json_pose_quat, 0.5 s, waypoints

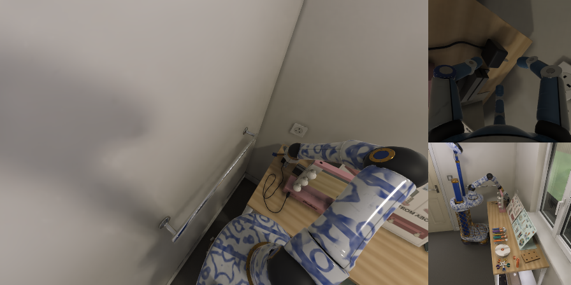R 644 -65 84, 54 -16 -83, 79 -24 56, 69, tips 0 -43 146, 37 21 146, -37 21 147. Base. Head 22 50. Camera 11 180 811, 60 24 -76, 38 -93 0
{"arm": {"position": [0.644, -0.065, 0.084], "rotation": [0.235, 0.768, 0.569, 0.174], "gripper": 0.069, "thumb": [0.000, -0.043, 0.146], "index": [0.037, 0.021, 0.146], "middle": [-0.037, 0.021, 0.147]}, "base": [0.000, 0.000, 0.000], "head": [0.385, 0.871]}

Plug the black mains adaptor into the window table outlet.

{"arm": {"position": [0.647, -0.061, 0.044], "rotation": [0.235, 0.771, 0.567, 0.169]}}
